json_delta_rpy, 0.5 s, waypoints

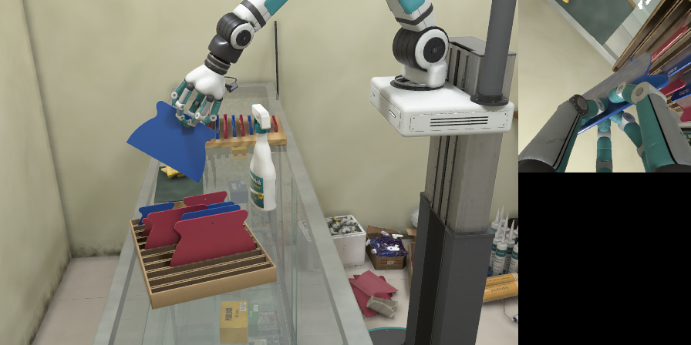R 697 157 283, 52 1 -85, 13 99 9, 1, tips 0 -7 145, 22 -8 145, 6 7 143, -6 7 143, -23 -8 145. Base. Camera 590 1445 696, -5 -92 -40, -100 7 -2

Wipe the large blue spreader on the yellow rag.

{"arm": {"position": {"x": 10.9, "y": -139.4, "z": -57.9}, "rotation": {"roll": 25.7, "pitch": -8.6, "yaw": -21.8}, "thumb": {"thumb_x": 0.0, "thumb_y": 11.7, "thumb_z": -7.8}, "index": {"index_x": 0.0, "index_y": 3.4, "index_z": -0.5}, "middle": {"middle_x": -7.2, "middle_y": -9.2, "middle_z": -7.5}, "ring": {"ring_x": 8.2, "ring_y": -9.1, "ring_z": -8.1}, "little": {"little_x": 0.3, "little_y": 3.4, "little_z": -0.6}}, "base": {"forward": 0.0, "left": 0.1, "turn_left": 0.0}}
